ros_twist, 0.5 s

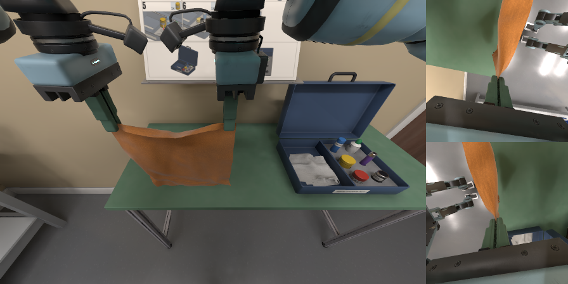R 437 -29 296, -2 -3 -100, 100 1 -2, 2. L 437 194 294, -2 3 -100, -100 1 2, 2. Base. Head 0 44. Camera 218 1 457, 72 0 -69, 0 -100 0

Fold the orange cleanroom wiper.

right_twist: {linear: {x: 0.000, y: 0.000, z: 0.000}, angular: {x: 0.00, y: 0.00, z: 0.00}}
right_gripper: {position: 0.003}
left_twist: {linear: {x: 0.000, y: 0.000, z: 0.000}, angular: {x: 0.00, y: 0.00, z: 0.00}}
left_gripper: {position: 0.003}
cmd_vel: {linear: {x: -0.002, y: -0.129}, angular: {z: 0.000}}
head: {pan: 0.00, tilt: 0.00}
